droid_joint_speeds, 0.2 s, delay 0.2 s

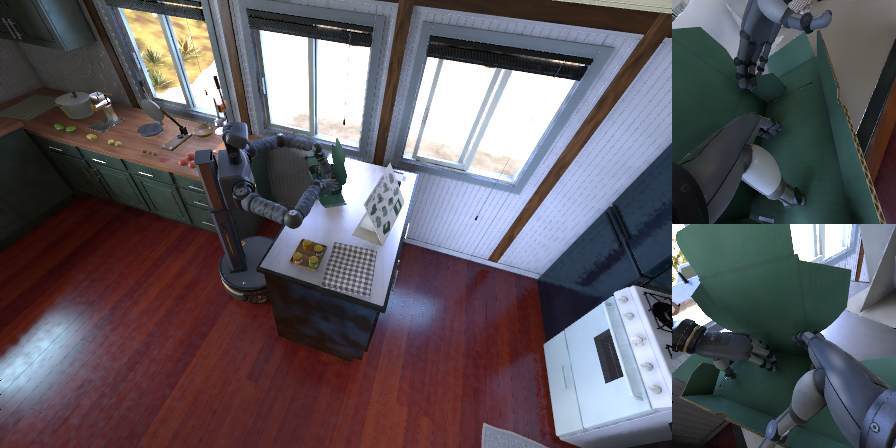R joints 96 49 -98 109 76 -31 87, 560 -40 88, -7 76 -64, 100 4 -7, 96, tips 15 -36 106, 21 130 107, 5 130 109, -8 129 105, -30 124 84. L joints 77 36 -72 87 91 -63 -20, 590 79 15, 3 -2 -100, -40 92 -3, 96, tips 14 10 123, 21 -106 124, 4 -106 125, -12 -107 122, -28 -104 102. Torso joints 613. Base. Camera 195 -1512 1327, 20 65 -73, 97 -25 4

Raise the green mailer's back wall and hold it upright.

[-0.14, 0.04, 0.01, 0.11, -0.77, 0.15, 0.41, 0.00, 0.003, 0.089, 0.049, -0.003, -0.050, 0.027, 0.003, -0.029, 0.014, 0.000, -0.011, 0.011, 0.002, -0.010, 0.010, 0.02, -0.01, 0.01, 0.00, 0.01, -0.02, 0.01, 0.10, 0.000, 0.000, 0.000, 0.000, 0.000, 0.000, 0.000, 0.000, 0.000, 0.000, 0.000, 0.000, 0.000, 0.000, 0.000, -0.012, 0.000, 0.000, 0.00]
